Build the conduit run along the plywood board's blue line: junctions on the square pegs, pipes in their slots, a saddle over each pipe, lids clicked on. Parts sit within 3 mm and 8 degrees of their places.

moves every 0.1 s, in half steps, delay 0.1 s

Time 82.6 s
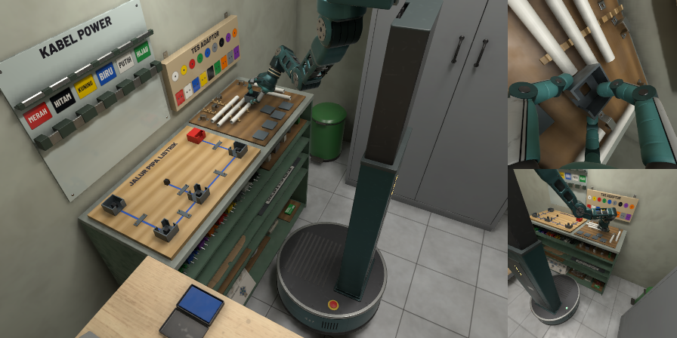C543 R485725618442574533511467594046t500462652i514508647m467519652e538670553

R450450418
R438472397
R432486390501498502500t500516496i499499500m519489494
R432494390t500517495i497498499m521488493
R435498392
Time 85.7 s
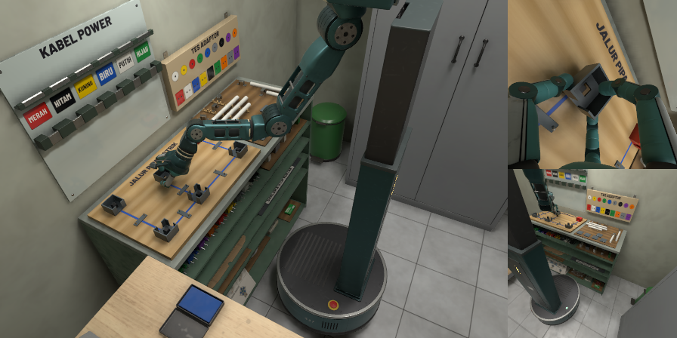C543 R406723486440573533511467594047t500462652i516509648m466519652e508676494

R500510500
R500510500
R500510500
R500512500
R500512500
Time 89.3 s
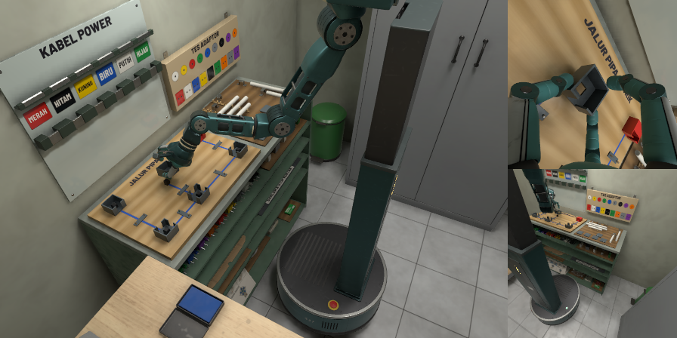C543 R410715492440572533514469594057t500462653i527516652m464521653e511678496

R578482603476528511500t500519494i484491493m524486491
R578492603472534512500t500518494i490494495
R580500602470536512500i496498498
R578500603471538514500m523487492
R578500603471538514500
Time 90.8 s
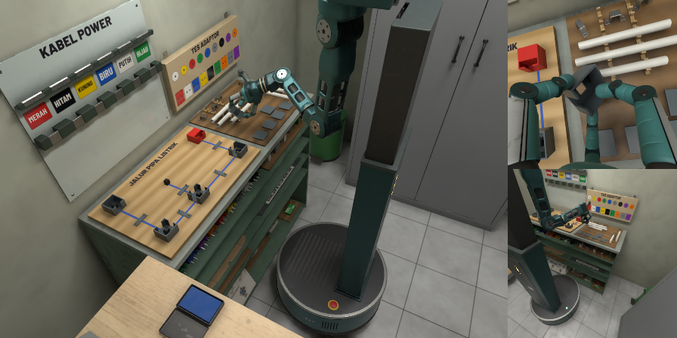C543 R471712572444578530582544537044t500463652i512507645m466520653e550689505

R579500605474538511500
R578500603474538511500
R578500603475538509500
R578502603475538509500
R578504603475538509500
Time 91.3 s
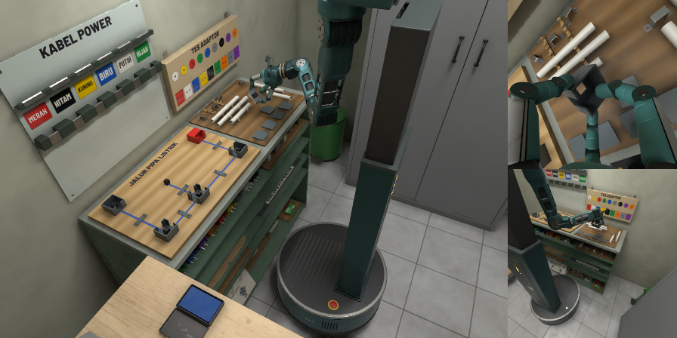C543 R494712602447580529581558492044t500463652i512507645m466520653e550687518

R578510603479532508500
R575518597483526507500
R568528587488520503500
R554536568492514502500
R533542543496508501500
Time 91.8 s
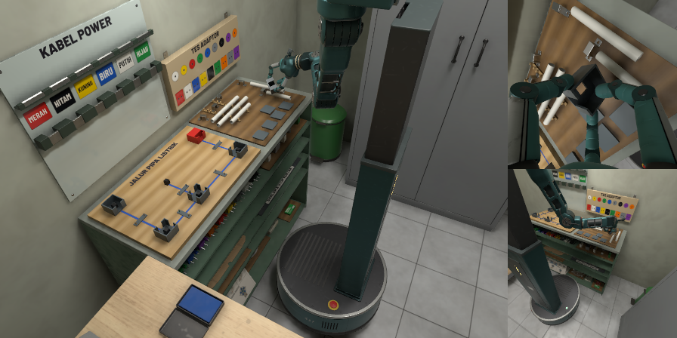C543 R514717627448581528572559463044t500463652i512507645m466520653e554681537

R516536520
R504520505
R500504500
hold
hold
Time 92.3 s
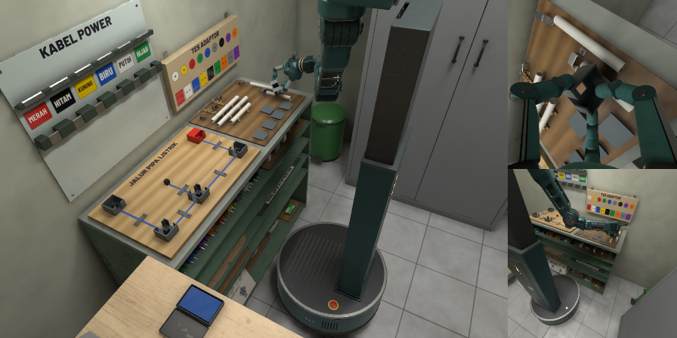C543 R517723631448581528570559461044t500463652i512507645m466520652e555678543

hold
hold
hold
Ri500500501m523488492
Rm523488492
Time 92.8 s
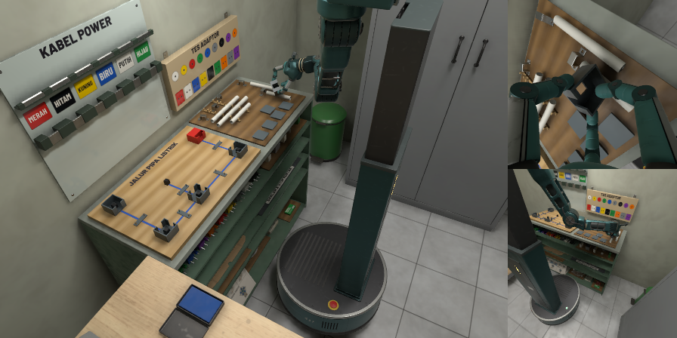C543 R517723631448581528571559460044t500463652i512507645m466520652e555678543

Rm523488492
Rm523488492
Rm523488492
R500504500t500517495m523488492
R502516499i501501500m522489492
R504530499499502498500t500516495m522489493
R504548499m520490494
R501550502i501501500m520490493
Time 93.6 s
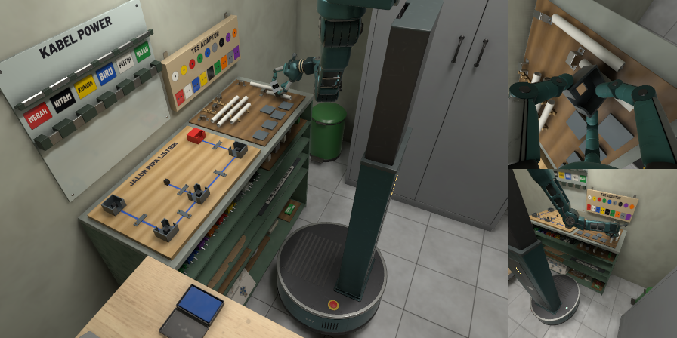C543 R517726631449581529571558460044t500462652i513507646m466519652e555678543

R501552498i501501501m518491495
R498546494m515493496
R493534491m512494497
hold
hold
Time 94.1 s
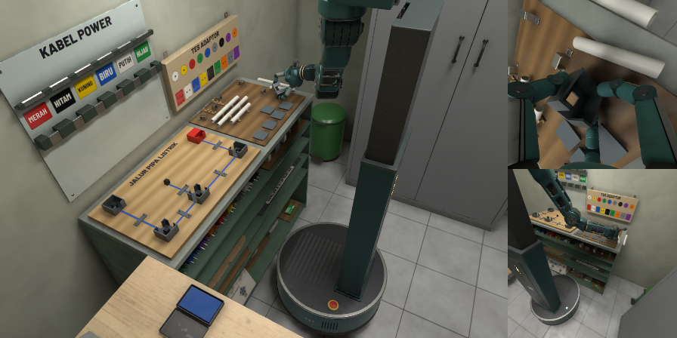C543 R518732633448580530569560460046t500457653i514508647m471517650e556677545

Rm510494498
R497520488m509493498
Rm509493498
R497520488m509492498
Rm508492498
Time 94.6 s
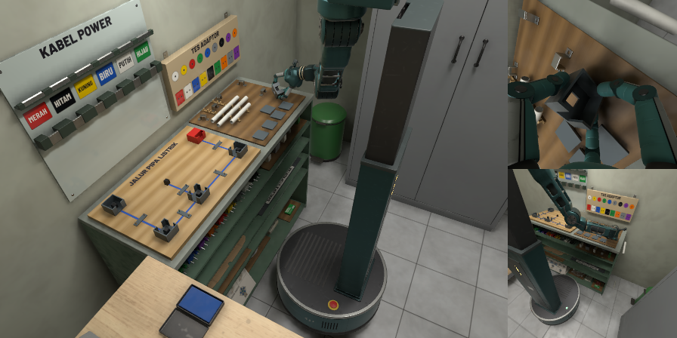C543 R518732633448580530569560460046t500457653i514508647m471517651e556677545

Rm508491498
Rm508491498
Rm508490498
R497520488m507490498
Rm507489497
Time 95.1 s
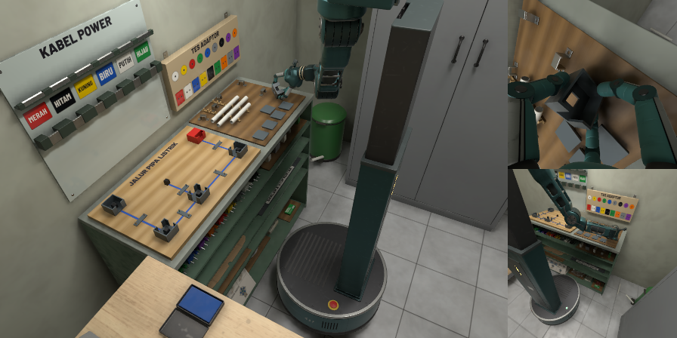C543 R518732633448580530569560460046t500457653i514508647m471517651e556677545

Rm507489497
Rm506488497
Rm506488497
Rt501522494m505488497
Rt501522494m505487497
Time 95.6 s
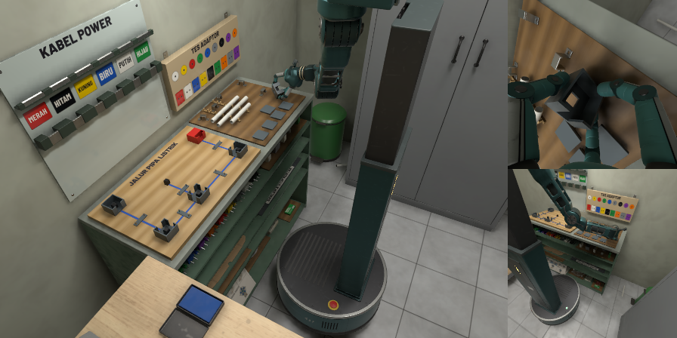C543 R518733633448580530569560460046t500457653i514508647m471517651e556677545

Rt501522495m505487498
Rt501523495m504487498
Rt501523495m504486498
Rt501523494m505486497
Rt501523494m505486497
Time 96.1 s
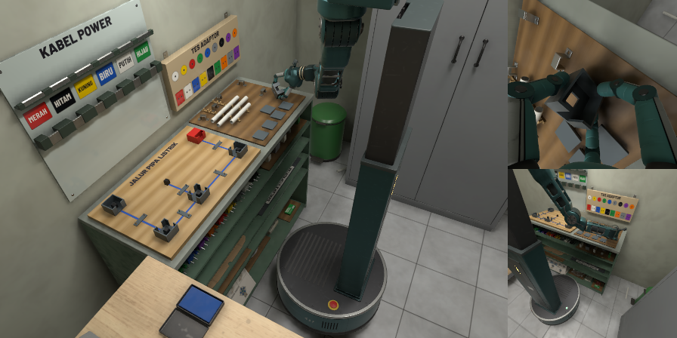C543 R518733633448580530569560460046t500456653i514508647m471517651e556677545

Rt501523494m504486497
Rt501523495m504486498
Rt501523495m504486498
Rt501523495m504486498
Rt501523494m504486497
